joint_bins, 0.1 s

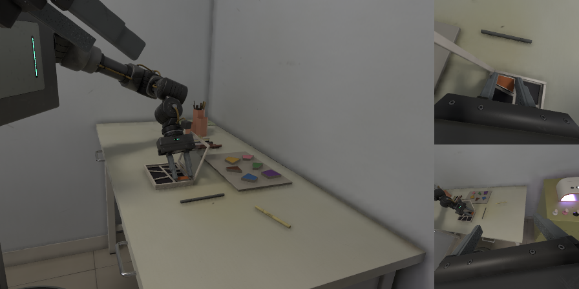R joints 99 78 -60 116 -66 22 -82, 502 -362 417, 57 60 -56, 73 -69 -1, 110. L joints 56 49 -69 116 -57 -23 -102, 499 188 34, 32 -46 -83, -86 -50 -6, 38. Torso joints 666. Camera 652 -715 420, -5 95 -30, 100 7 6

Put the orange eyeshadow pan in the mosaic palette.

128 128 128 128 128 128 128 255 130 128 128 129 126 129 130 123 128
